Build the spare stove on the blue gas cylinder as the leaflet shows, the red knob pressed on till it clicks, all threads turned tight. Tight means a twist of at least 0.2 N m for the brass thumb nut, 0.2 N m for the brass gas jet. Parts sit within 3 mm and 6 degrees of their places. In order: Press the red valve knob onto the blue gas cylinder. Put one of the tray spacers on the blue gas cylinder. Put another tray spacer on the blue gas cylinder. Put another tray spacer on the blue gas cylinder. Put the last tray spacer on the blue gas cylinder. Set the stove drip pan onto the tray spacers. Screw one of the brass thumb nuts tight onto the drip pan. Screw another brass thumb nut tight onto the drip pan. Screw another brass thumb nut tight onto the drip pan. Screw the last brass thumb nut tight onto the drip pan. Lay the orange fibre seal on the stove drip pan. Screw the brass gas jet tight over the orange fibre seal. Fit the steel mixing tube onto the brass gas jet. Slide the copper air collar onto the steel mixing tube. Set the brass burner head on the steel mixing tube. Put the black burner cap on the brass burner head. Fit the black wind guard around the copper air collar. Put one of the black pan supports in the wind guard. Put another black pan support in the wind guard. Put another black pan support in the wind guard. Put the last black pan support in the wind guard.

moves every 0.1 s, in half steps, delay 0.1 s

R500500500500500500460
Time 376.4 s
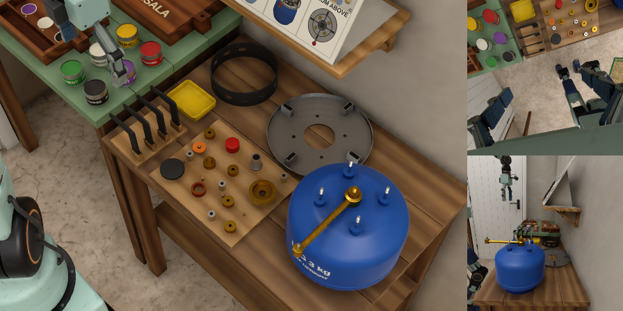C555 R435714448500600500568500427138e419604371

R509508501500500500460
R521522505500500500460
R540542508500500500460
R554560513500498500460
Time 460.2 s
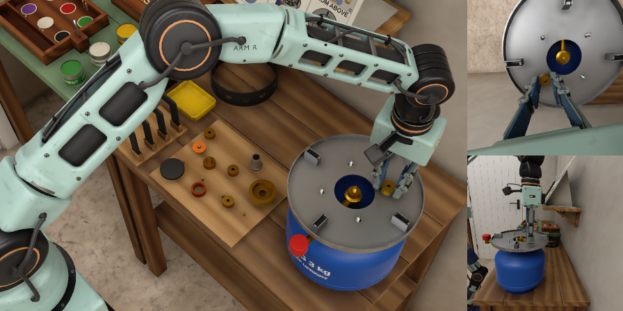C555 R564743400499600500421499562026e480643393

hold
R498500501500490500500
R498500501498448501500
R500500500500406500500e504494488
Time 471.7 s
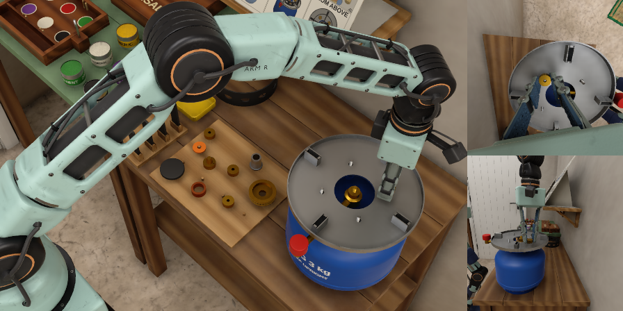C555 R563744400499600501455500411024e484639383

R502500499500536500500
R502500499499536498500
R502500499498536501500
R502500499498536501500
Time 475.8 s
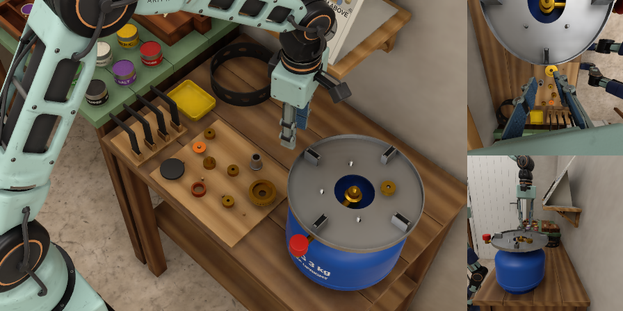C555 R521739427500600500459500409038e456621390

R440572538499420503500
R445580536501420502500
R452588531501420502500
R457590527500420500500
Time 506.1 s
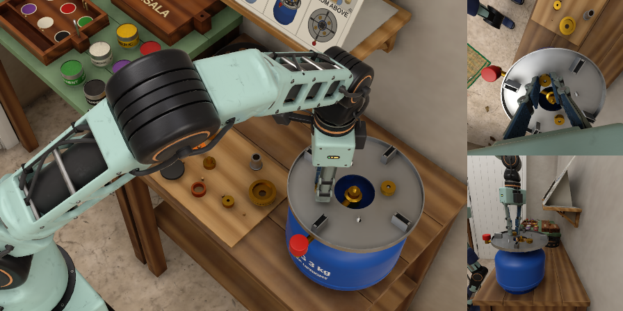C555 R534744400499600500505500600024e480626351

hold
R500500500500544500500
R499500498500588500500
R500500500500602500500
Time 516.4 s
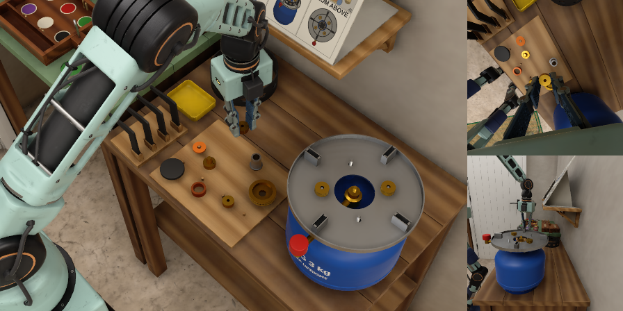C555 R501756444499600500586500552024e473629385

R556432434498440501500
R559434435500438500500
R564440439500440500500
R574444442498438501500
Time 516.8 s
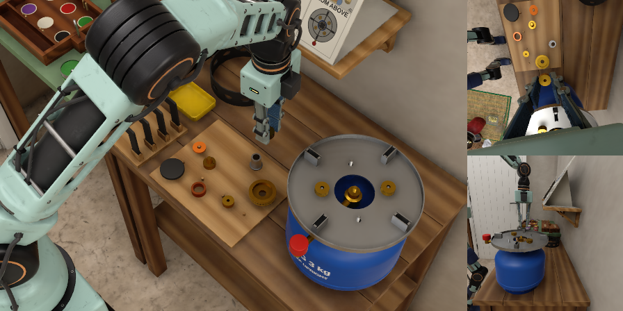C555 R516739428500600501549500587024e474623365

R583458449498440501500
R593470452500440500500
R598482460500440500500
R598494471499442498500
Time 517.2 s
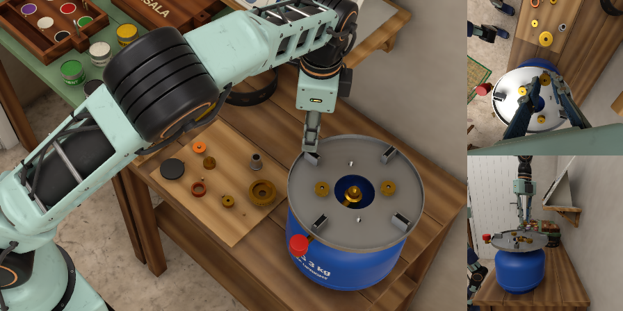C555 R532732418499600501511500599024e479625358

R583512483499452498500
R565524490499464498500
R535528495499480498500
R511526500
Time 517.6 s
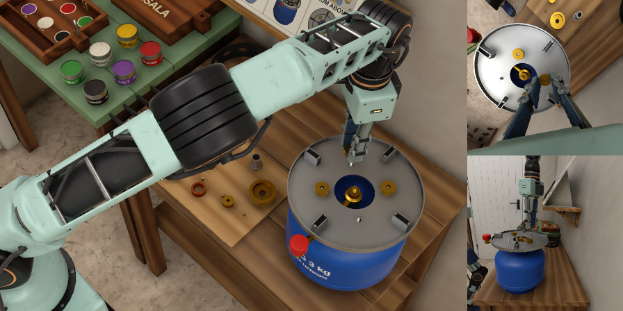C555 R549735414498600500479500598024e489636356

R500516500
hold
hold
hold
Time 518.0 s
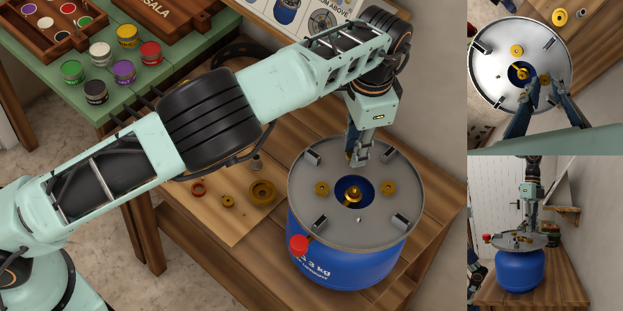C555 R549738414499600500478500598024e491638356

R499504503
R499508503
R501510502
R500510500
R500510500
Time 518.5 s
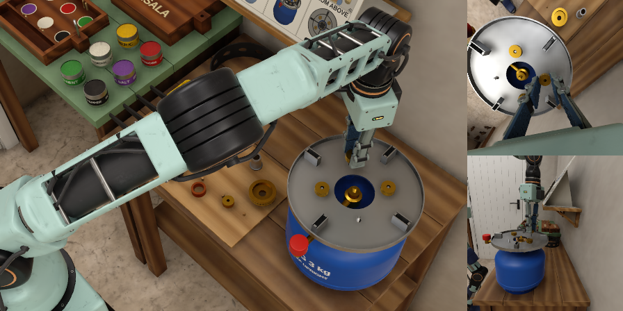C555 R549739415499600500478500598024e491639357

R498510501
R500512500
R500510500
R500506500
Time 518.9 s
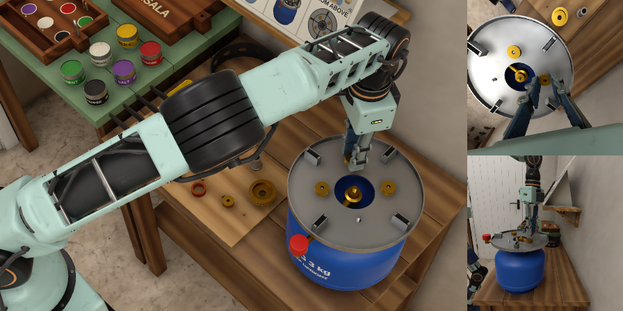C555 R549742415499600500478500598024e492640357

R500502500
hold
hold
R499502498500550500500
R499502498500600500500e490488512
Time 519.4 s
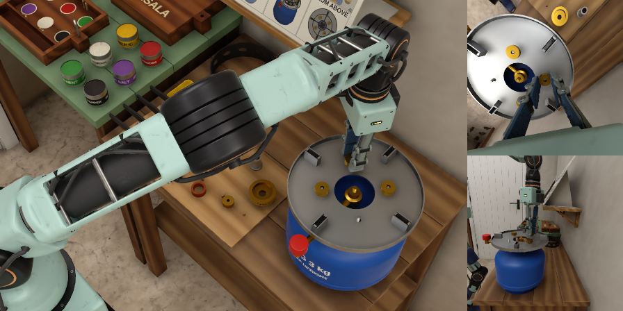C555 R549742415499600500478500598024e492640357

R499502498500618500500
R499502498500618500500
R499502498500618500500
R499502498500618500500
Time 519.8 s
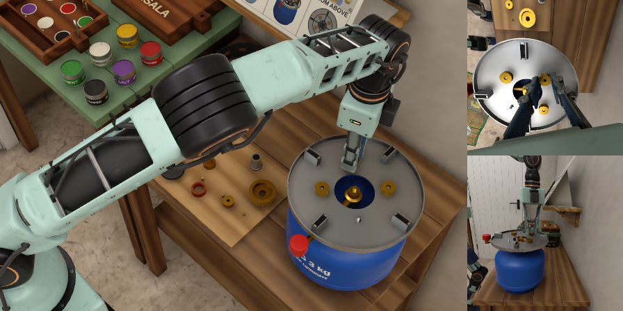C555 R549742414499600501564500577024e488636362

R499502498500620500500
R497502499498616501500
R498502501498616501500
R498502501498618501500
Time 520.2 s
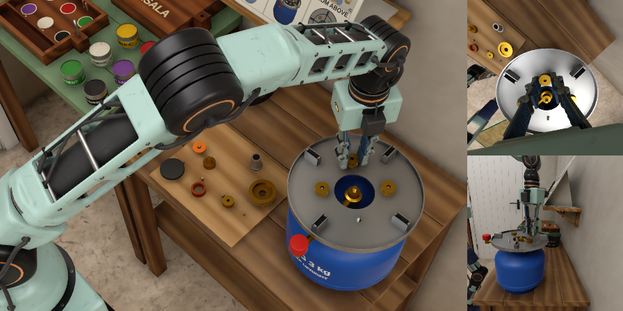C555 R549742414499600501600501497024e484633369

R500502500498616501500
R500502500500618500500
R500502500500618500500
R500502500500616500500
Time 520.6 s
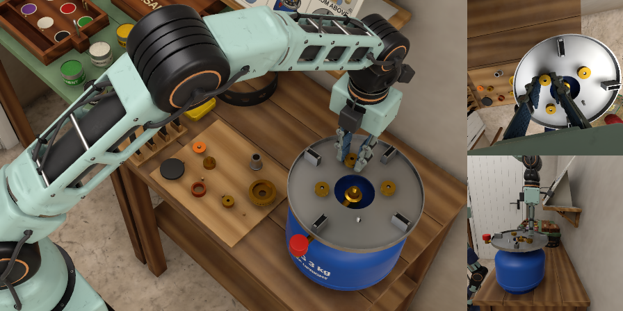C555 R549742414499600500569501428024e482632374

R500502500500616500500
R500502500500620500500
R501502502500618500500
R501502502500616500500e490502523
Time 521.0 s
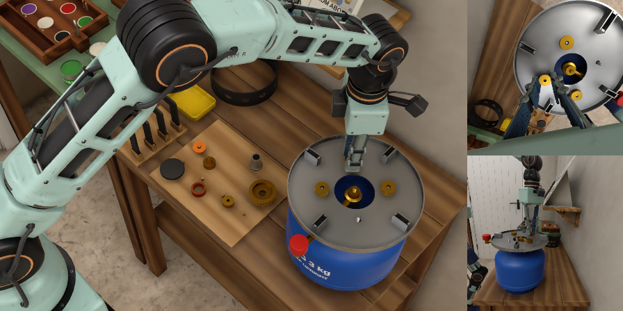C555 R549743415500600500476500403024e477632382

R500502500500616500500
R502502499500618500500
R502502499498616501500
R502502499498616501500
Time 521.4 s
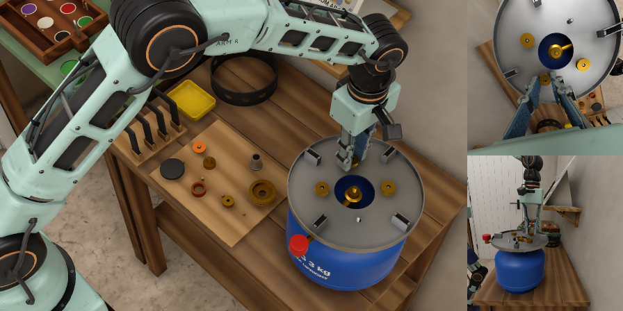C555 R549743415500600500415500448024e476632386

R502502499500620500500
R502502499500618500500
R502502499498616501500
R502502499498610501510
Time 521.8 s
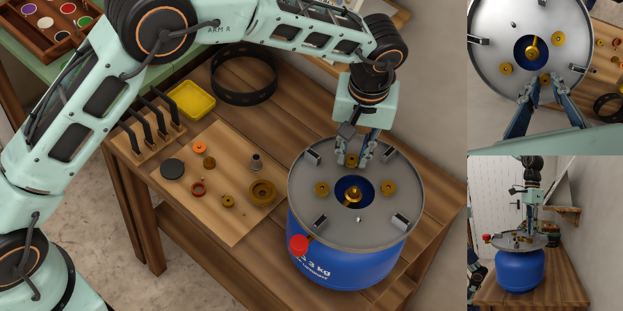C555 R549743415500600501406499533024e473634392

R500502500500568500500
R500502500500524500500
R500500500
R500500500499492498500
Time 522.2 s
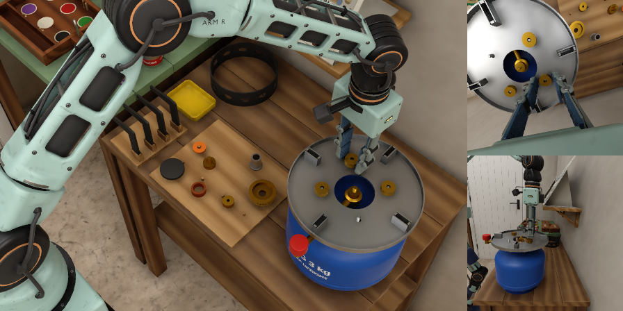C555 R549743414499600500436499577034e471635396

R500500500499452498500
R499498498500408500500
R499498498500390500500
R500500500500386500500
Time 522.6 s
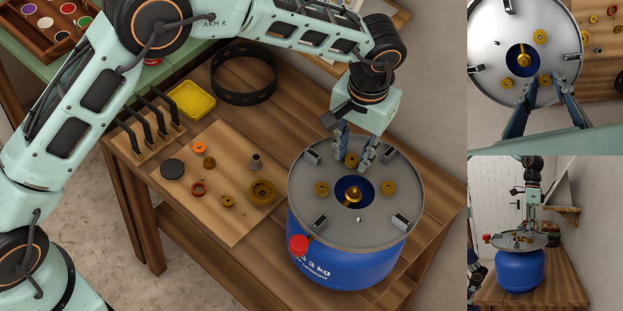C555 R549743414500600500413500549034e472634394

R498502501500388500500
R500500500500386500500
R500498500500388500500
R500500500500386500500
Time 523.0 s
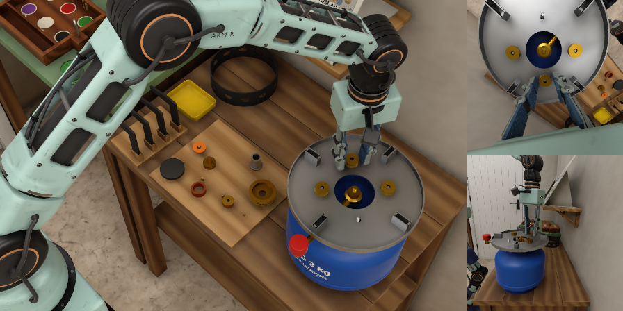C555 R549743414500600500410500456034e475632386

R500502500500388500500e519498465
R500500500500388500500
R502498499500388500500
R500500500501386502500
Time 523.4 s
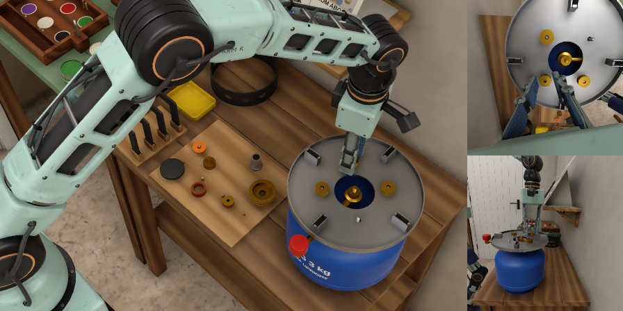C555 R549743414500600500473500404034e479632380

R500502500501386502500
R500500500500386500500
R500500500500386500500
R500500500500388500500
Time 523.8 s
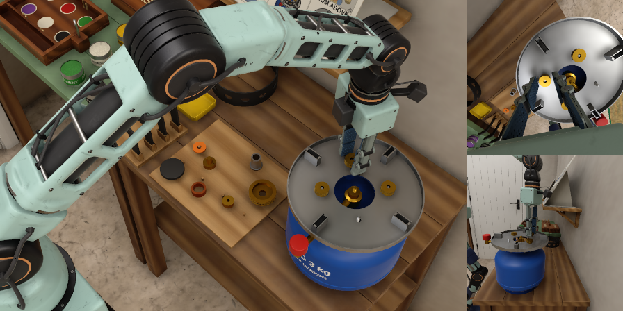C555 R549743415499600500547501412034e481632375

R500502500500388500500
R500500500500386500500
R500500500500388500500
R500500500500390500500
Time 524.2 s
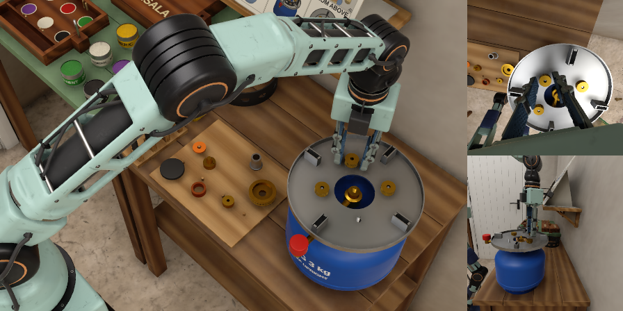C555 R549743415499600500598501478034e484633370

R499500498500390500500
R500500500500388500500e518512468
R500500500500388500500
R500500500500388500500
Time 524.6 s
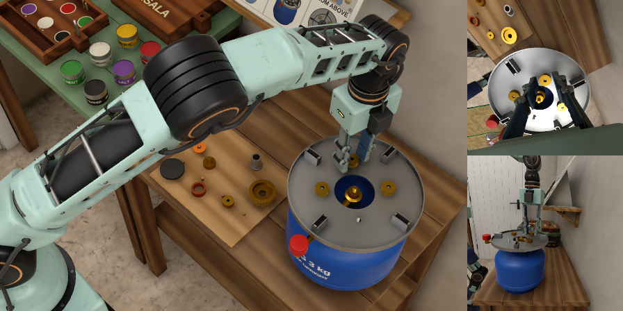C555 R549743415499600500574500567034e489636362

R500502500500386500500
R500500500500394500466
R500500500501436502500
hold
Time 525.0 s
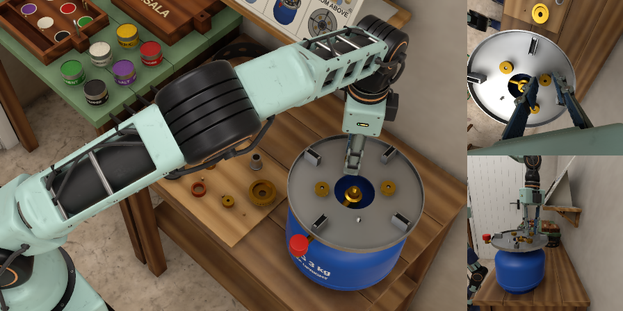C555 R549743414500600500510500599033e491638358

R502500499500498500500
hold
hold
R502500499500508500500
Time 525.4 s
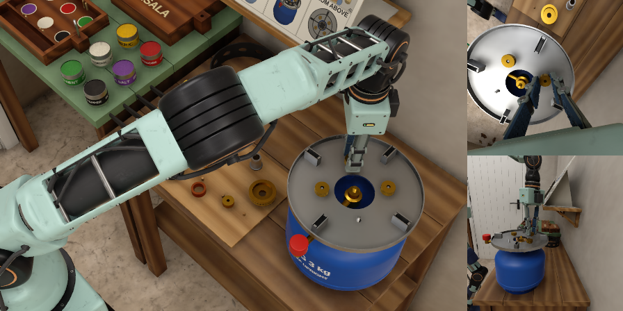C555 R549743415499600500501500600024e491639358

R500500500500550500500
R500500500499594498500
R500500500499614498500
R502500499500616500500
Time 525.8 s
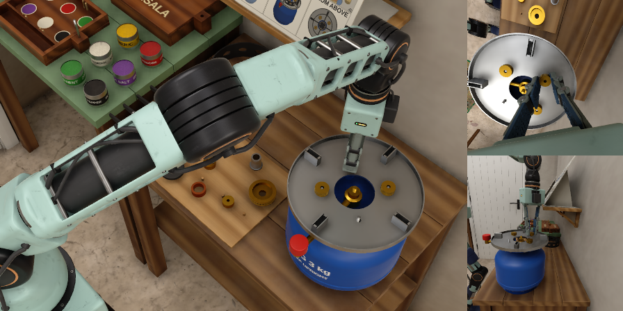C555 R549743415499600500537500593024e490637360

R502500499500620500500
R500500500500616500500
R500500500498618501500
R500500500498618501500e488494524
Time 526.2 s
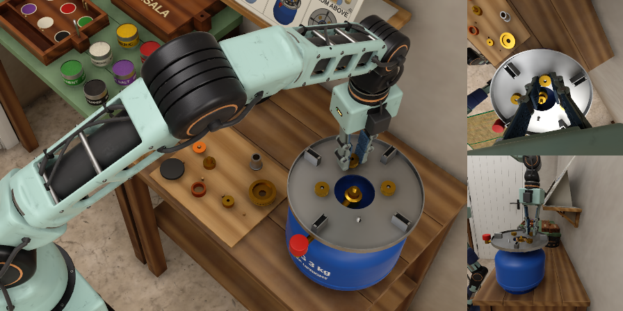C555 R549743415499600501595501531024e486634366

R500500500498618501500
R499500498500616500500
R499500498500618500500
R500500500498620501500
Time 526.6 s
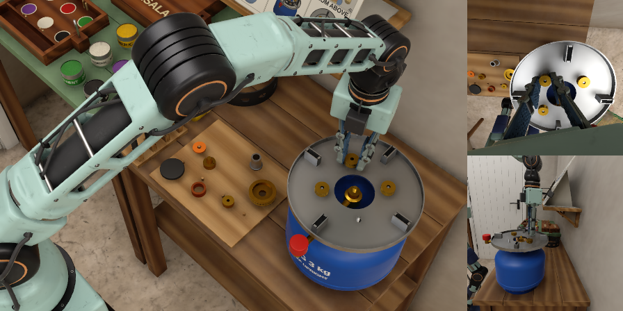C555 R549743415499600501584501446024e483633371

R500500500498620501500
R500500500500616500500
R500500500500616500500
R500500500500618500500
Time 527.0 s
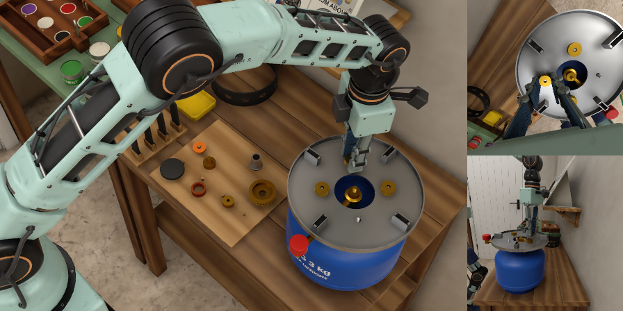C555 R549743415499600501510501400024e480632378

R500500500500618500500
R500500500498618501500
R500500500498618501500
R500500500497616499500
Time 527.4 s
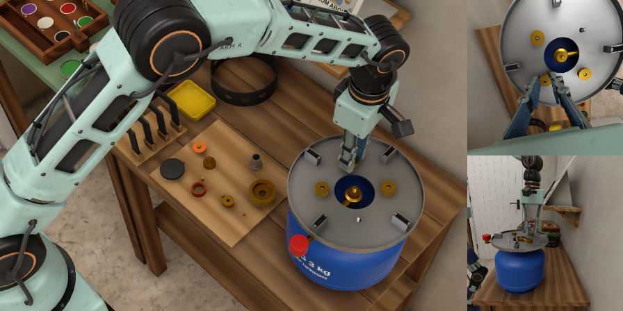C555 R549743414499600500428500430024e477632384

R500500500499618498500
R500500500500616500500
R500500500500618500500
R500500500498608501500
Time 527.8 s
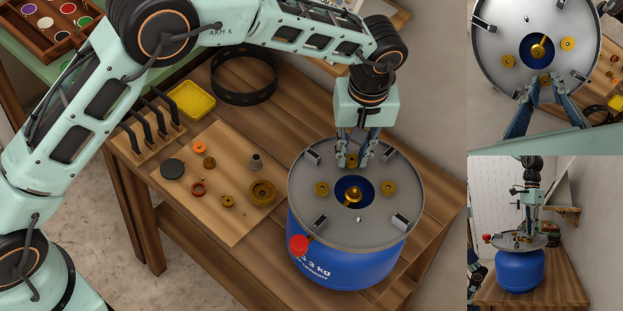C555 R549743414499600501401499512024e473633391

R500500500498566501500
R500500500500524500500
hold
hold
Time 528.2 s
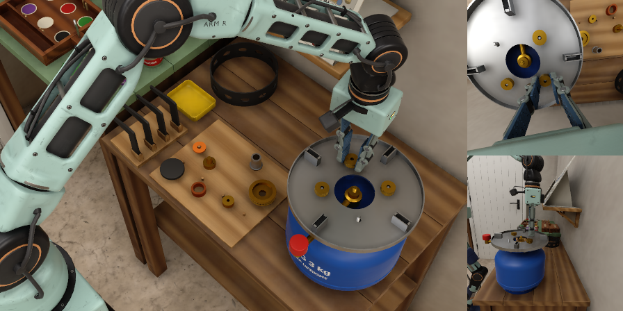C555 R549743414499600500420499560024e472635395

R500500500500500500510
hold
hold
hold
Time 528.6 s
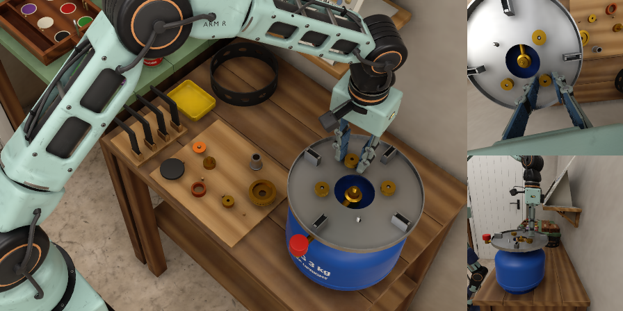C555 R549743414499600500420499560034e472635395

R500500500500472500500e506496487
R500500500500426500500
R500500500500394500500
R500500500500384500500
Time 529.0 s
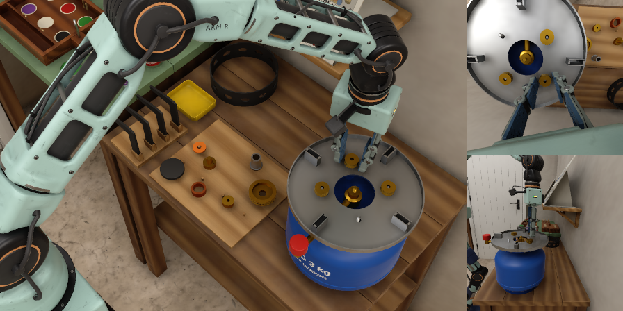C555 R549743414499600500407499537034e473634392

R500500500500382500500
R502500499500382500500
R500500500500384500500
R500500500500382500500
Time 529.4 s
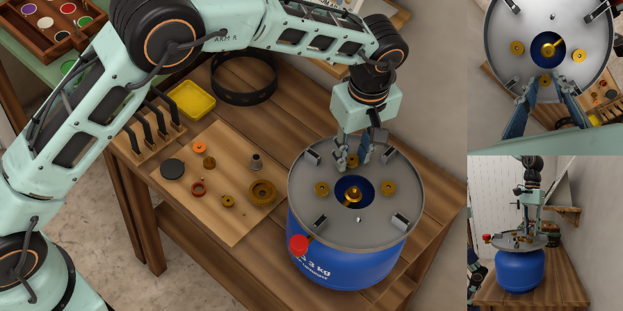C555 R549743414499600500412499452034e476633387

R500500500500382500500
R500500500501382502500
R500500500501382502500
R500500500500384500500
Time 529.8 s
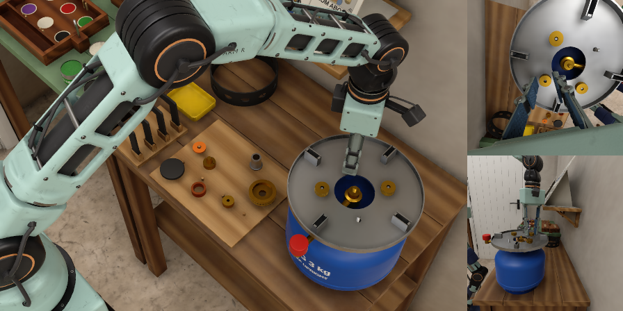C555 R549743414499600500494500400034e479632379

R500500500500382500500e516500464
R500500500500382500500
R499500498501382502500
R498502501501382502500
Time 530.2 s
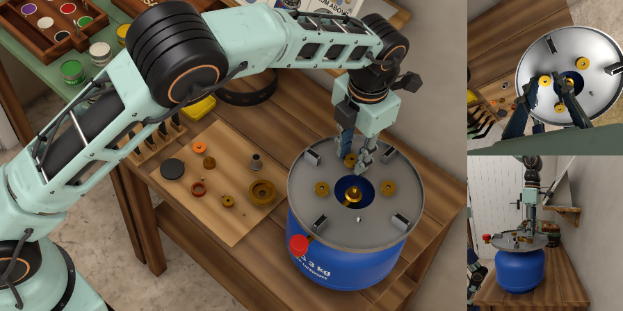C555 R549743414500600500574500433034e483633372

R500500500500384500500
R500500500500382500500
R500500500500384500500
R500500500500382500500
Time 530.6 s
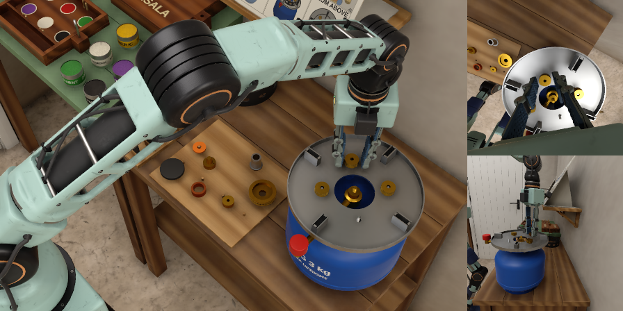C555 R549743415499600500599501514034e486634366

R500500500500382500500
R500500500501382502500
R500502500501382502500
R500502500500382500500e518520468
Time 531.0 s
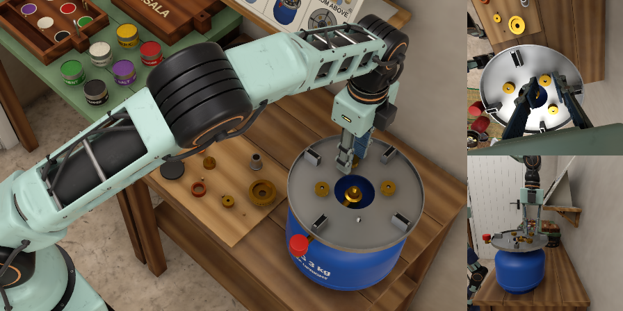C555 R549743415499600500560501580034e489636362

R500500500500412500466
R500500500500456500500
hold
hold
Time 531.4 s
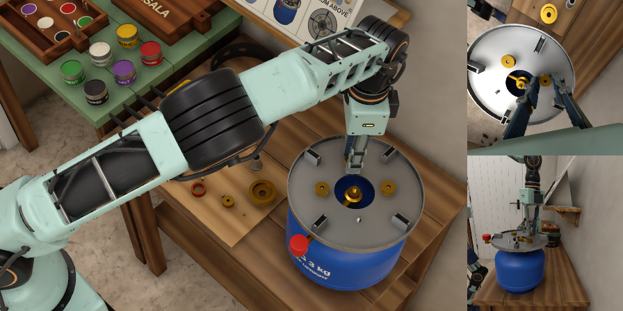C555 R549743415499600500501500600025e491640357

hold
hold
R500500500500528500500
R500500500500574500500
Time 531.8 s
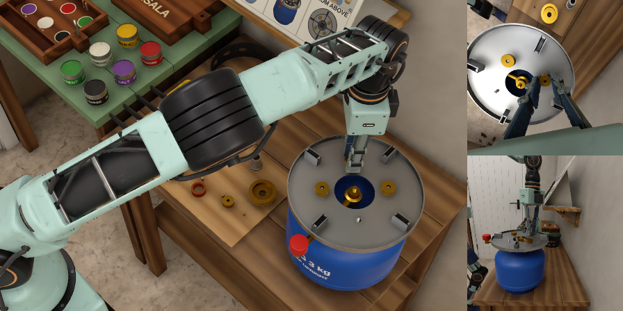C555 R549743415499600500500500600024e491640357

R500500500500606500500
R500500500500616500500
R500500500500618500500
R500500500500616500500
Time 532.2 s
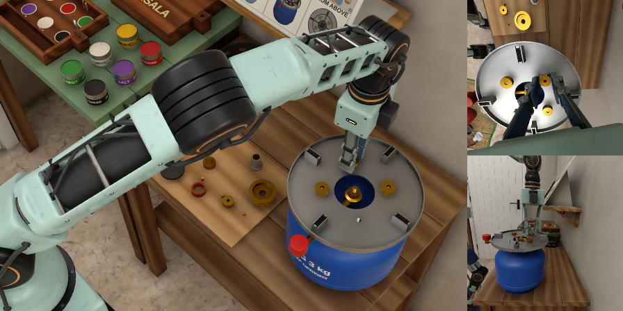C555 R549743415499600500572501569024e488636363

R500500500500620500500
R500500500500618500500
R500500500498616501500
R500500500498616501500
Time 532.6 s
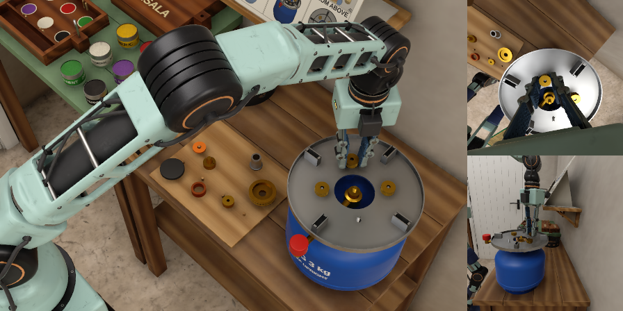C555 R549743415499600501599501486024e484633370

R500500500498616501500
R500500500500618500500
R500500500500618500500
R500500500500620500500e488496524
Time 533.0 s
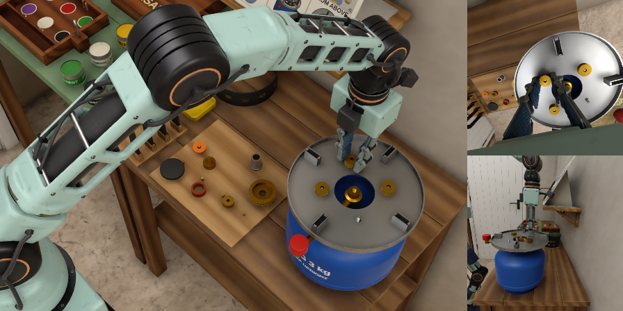C555 R549743415499600501561501421024e482633375

R500500500498618501500
R500500500498616501500
R500500500500618500500
R500500500499618498500
